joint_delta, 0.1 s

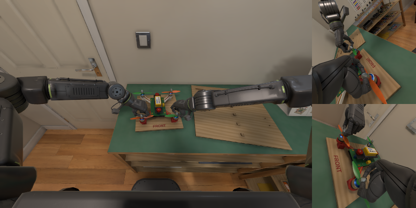R joints 109 47 -131 124 51 -35 58, 455 -114 92, -2 -1 -100, 77 64 -2, 4, tips 14 27 90, 16 51 92, 6 37 53, -8 35 47, -18 35 43. L joints 99 43 -118 109 114 -37 -42, 444 77 92, 0 1 -100, 0 100 1, 5, tips 15 -27 90, 17 -51 92, 6 -38 53, -8 -35 48, -18 -34 43. Torso joints 760. Base. Head 0 50. Camera 132 0 566, 64 0 -77, 0 -100 0

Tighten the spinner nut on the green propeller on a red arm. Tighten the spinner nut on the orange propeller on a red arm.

R420464595547393208867496t503510495i501488494m500501499r499501499l500499500 L423451600381619283168495t500490495i500513493m500500500r500500500l500500500 T499
